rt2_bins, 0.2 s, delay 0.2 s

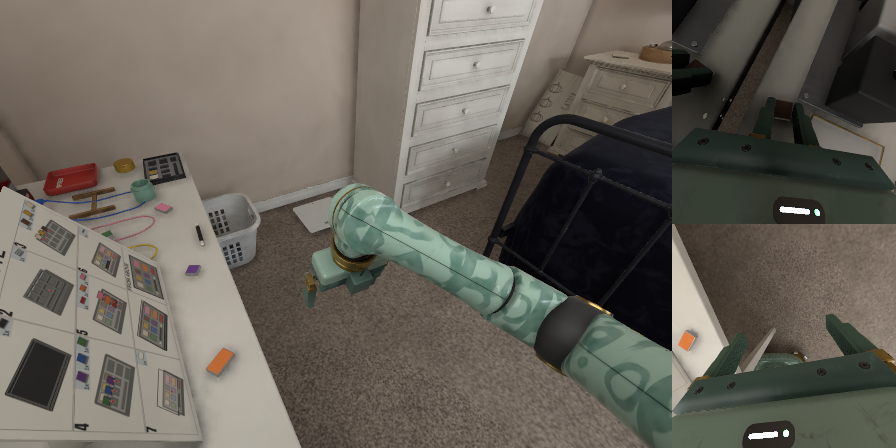R 545 -122 94, 27 6 -96, 18 -98 0, 110. L 660 621 21, 58 31 -75, 47 -88 -1, 25. Base. Camera 185 -21 541, 76 -19 -62, -25 -97 0

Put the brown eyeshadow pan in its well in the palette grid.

0 128 128 128 128 128 128 0 125 126 132 128 128 128 255 128 128 128
